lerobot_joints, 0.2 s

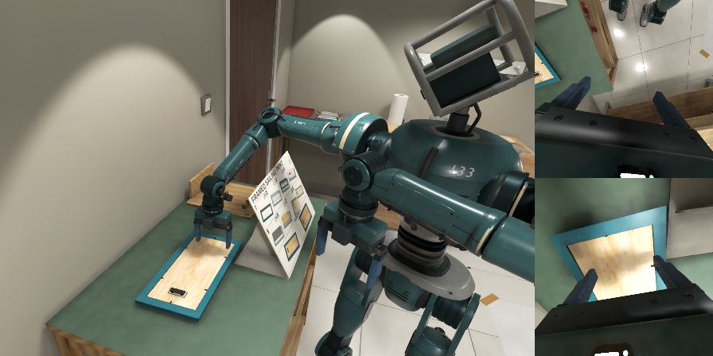R joints 60 88 -92 94 -94 57 156, 333 -524 56, 2 0 -100, -52 86 -1, 99. L joints 101 11 -86 105 -78 93 -86, 351 -30 310, 0 0 -100, 0 100 0, 110. Torso joints 486. Base. Camera 818 204 744, -63 -63 -45, -73 68 6
{"right_j1.pos": 59.9, "right_j2.pos": 88.0, "right_j3.pos": -92.3, "right_j4.pos": 94.3, "right_j5.pos": -93.9, "right_j6.pos": 56.8, "right_j7.pos": 156.2, "right_grip.pos": 90, "left_j1.pos": 100.7, "left_j2.pos": 11.2, "left_j3.pos": -86.3, "left_j4.pos": 104.6, "left_j5.pos": -78.4, "left_j6.pos": 92.8, "left_j7.pos": -86.0, "left_grip.pos": 100, "t1.pos": 485.6, "forward.pos": 0.0, "left.pos": 0.0, "turn_left.pos": 0.0}

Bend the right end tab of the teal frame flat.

{"right_j1.pos": 57.8, "right_j2.pos": 92.9, "right_j3.pos": -93.2, "right_j4.pos": 95.5, "right_j5.pos": -88.2, "right_j6.pos": 55.5, "right_j7.pos": 149.9, "right_grip.pos": 59, "left_j1.pos": 100.6, "left_j2.pos": 11.2, "left_j3.pos": -86.4, "left_j4.pos": 104.6, "left_j5.pos": -78.4, "left_j6.pos": 92.8, "left_j7.pos": -86.0, "left_grip.pos": 100, "t1.pos": 485.6, "forward.pos": -0.1, "left.pos": -0.1, "turn_left.pos": 0.0}
